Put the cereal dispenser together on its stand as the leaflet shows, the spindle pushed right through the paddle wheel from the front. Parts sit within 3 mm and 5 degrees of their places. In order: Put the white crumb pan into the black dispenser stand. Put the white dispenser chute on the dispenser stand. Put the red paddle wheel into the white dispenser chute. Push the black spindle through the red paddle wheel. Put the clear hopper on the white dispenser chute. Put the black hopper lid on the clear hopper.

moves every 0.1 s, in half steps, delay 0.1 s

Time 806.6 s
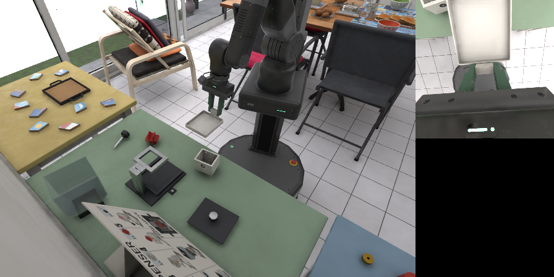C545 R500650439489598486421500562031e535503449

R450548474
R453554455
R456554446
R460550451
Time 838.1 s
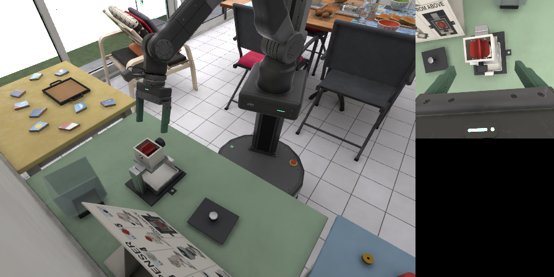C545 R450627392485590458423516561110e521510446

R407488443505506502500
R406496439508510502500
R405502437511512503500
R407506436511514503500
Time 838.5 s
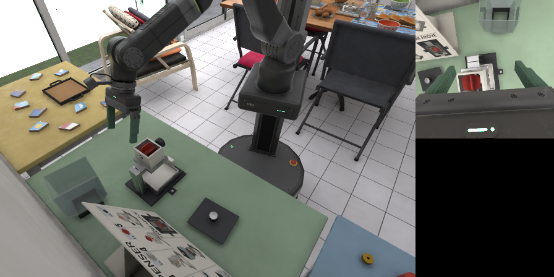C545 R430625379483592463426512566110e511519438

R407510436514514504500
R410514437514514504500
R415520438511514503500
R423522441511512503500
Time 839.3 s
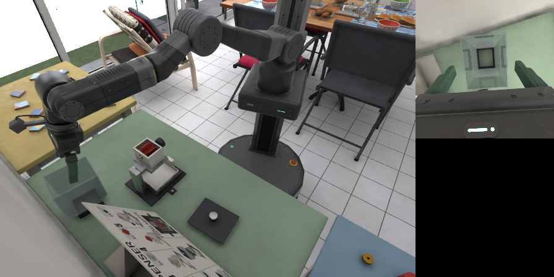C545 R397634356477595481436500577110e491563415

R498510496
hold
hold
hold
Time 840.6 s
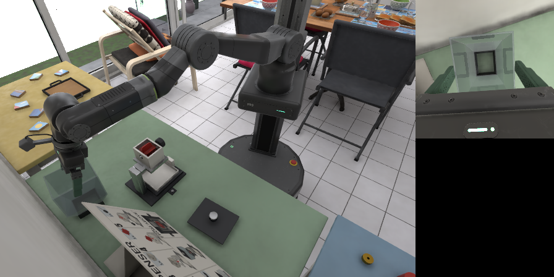C545 R396648355476595481437499578110e489572413

R503508501
hold
hold
hold
R503498501
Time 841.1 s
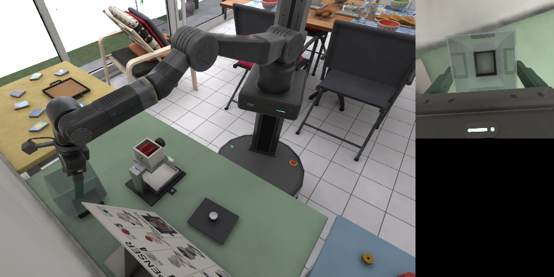C545 R396650355476595481437499578110e488573413

R503498501500500500460
R503498501500500500460
R503498501500500500460
hold
R503498501500500500490
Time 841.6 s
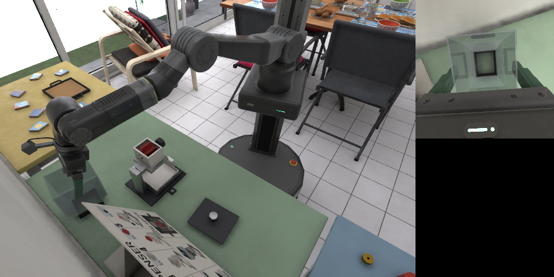C545 R396650355476595481437499578100e488573413

R503498501500500500490
R503496501500500500490
R503486501
R504472503
R505450502498502501500
R509432504498508501500
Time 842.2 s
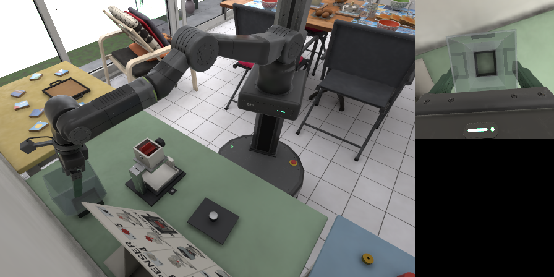C545 R396648355476595481437499578100e489572413

R519412506500524500500
R530402509500540500500
R543396513500552500500
R553396519500562500500
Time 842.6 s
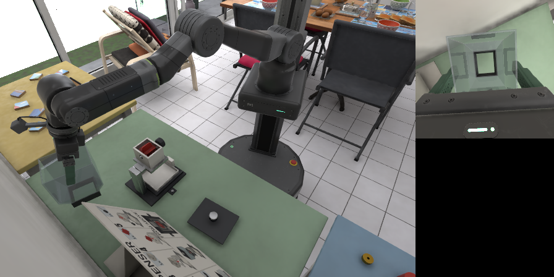C545 R399631356473595485451500587100e493561414

R561400526500566500500
R571408532500566500500
R581418538500568500500
R590428543500568500500
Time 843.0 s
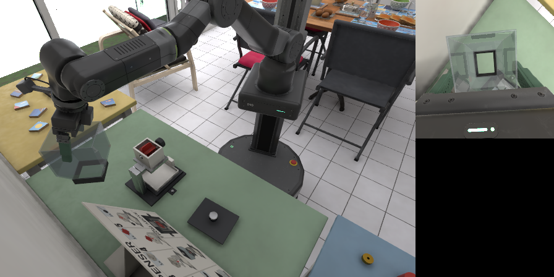C545 R411611361469595499496500600100e504543416

R596440549500566500500
R599454554502564499500
R595472556502556499500
R589488553500544500500
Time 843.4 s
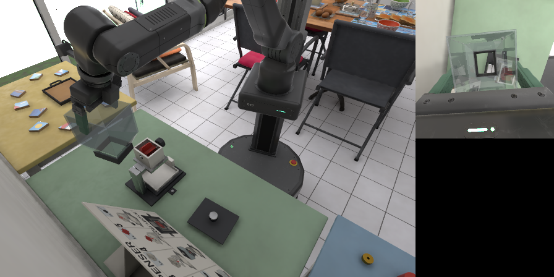C545 R431598371472595513543500590100e517526422

R574504545500528500500
R557514535501514497500
R535520522
R518520513
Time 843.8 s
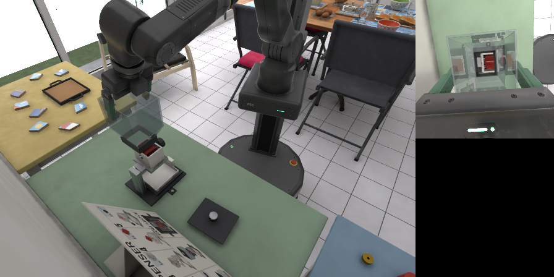C545 R446599380476595519562500578100e526517428

R509512504
hold
hold
hold
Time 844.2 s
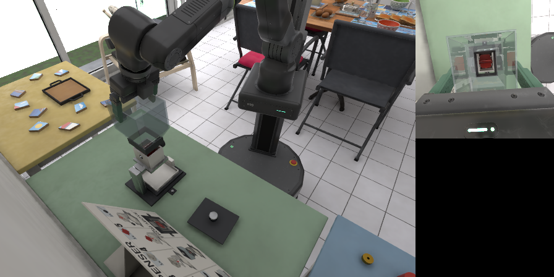C545 R448602382477595520563499578100e527516429

R501506502
R501516502499500503500
R501520502
R503516501
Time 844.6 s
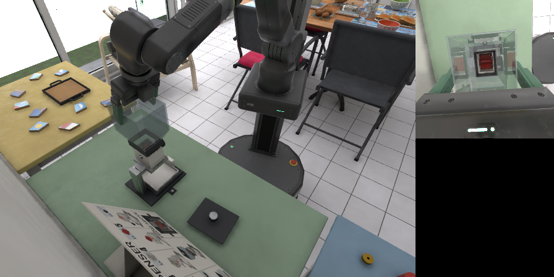C545 R448604382476595520563500578100e526516428

R504514503
R503512501
R503512501
R503510501
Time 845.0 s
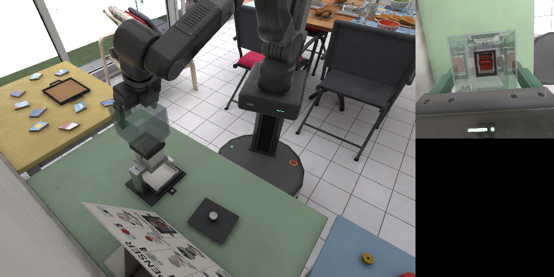C545 R448608382476595520563500578100e526517428

R503506501
hold
hold
R501500502500500500510
hold
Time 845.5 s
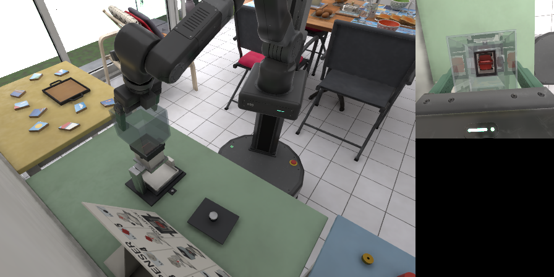C545 R448609382476595520563500578100e525517427

hold
hold
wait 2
R506488499
R510474497
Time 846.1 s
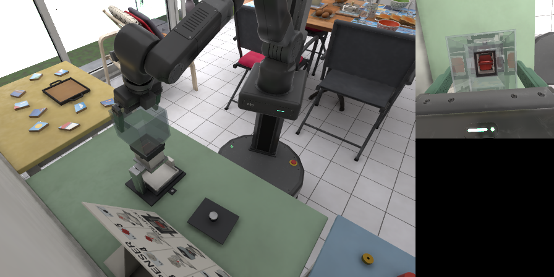C545 R448610382476595520563500578110e525518427

R512456493
R517444489
R523438488500498500500
R531444486500496500500
